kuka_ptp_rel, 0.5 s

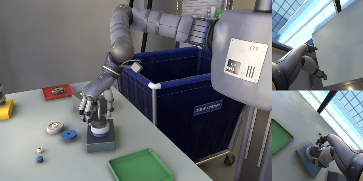R joints 107 53 -114 120 57 -61 73, 527 -191 98, 0 -1 -100, 100 9 0, 54, tips 15 12 124, 24 81 126, 6 82 126, -10 40 63, -21 39 59. L joints 41 64 -6 122 67 -102 31, 466 362 229, 0 0 -100, -100 0 0, 96, tips 15 12 123, 21 -106 124, 4 -106 125, -13 -107 122, -28 -104 102. Torso joints 633. Base. Camera 764 430 465, -48 -79 -39, -85 52 -1

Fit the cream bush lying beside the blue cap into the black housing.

R: PTP_REL {A1 7.79, A2 0.28, A3 2.59, A4 -0.53, A5 10.54, A6 -3.74, A7 -5.42}
R: GRIP(54.2)
R: SET_ring({ring_x 0.0, ring_y 0.0, ring_z 2.5})
L: PTP_REL {A1 0.56, A2 -0.12, A3 -0.28, A4 -0.15, A5 0.04, A6 -0.28, A7 0.00}
SET_torso({t1 -1.6})
